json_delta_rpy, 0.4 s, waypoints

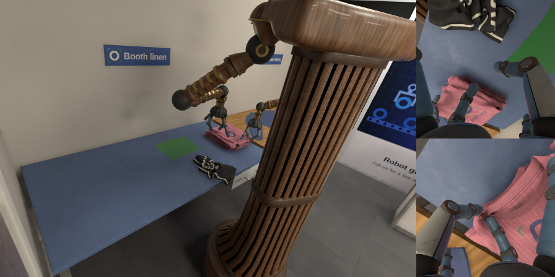R 601 -190 899, -6 12 -99, 91 41 0, 17, tips 0 -22 178, 134 0 167, 0 15 178, -136 0 166. L 495 201 1047, 0 1 -100, -25 97 1, 51, tips 0 35 179, 146 0 157, 0 -35 179, -146 0 158. Base. Camera -797 789 1703, 82 -34 -47, -31 -94 14

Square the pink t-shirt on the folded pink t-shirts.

{"right": {"position": {"x": -11.4, "y": -4.4, "z": 0.4}, "rotation": {"roll": 0.0, "pitch": 0.0, "yaw": 0.1}, "grip": 0.24, "thumb": {"thumb_x": 0.0, "thumb_y": -10.9, "thumb_z": 0.4}, "index": {"index_x": 11.8, "index_y": 0.0, "index_z": -8.9}, "middle": {"middle_x": 0.0, "middle_y": 18.3, "middle_z": 0.6}, "ring": {"ring_x": -10.3, "ring_y": 0.0, "ring_z": -8.6}}, "left": {"thumb": {"thumb_x": 0.0, "thumb_y": -0.2, "thumb_z": -0.1}, "index": {"index_x": 0.0, "index_y": 0.0, "index_z": -0.1}, "middle": {"middle_x": 0.5, "middle_y": -0.4, "middle_z": 0.5}}, "base": {"forward": 0.0, "left": 0.1, "turn_left": 0.0}}
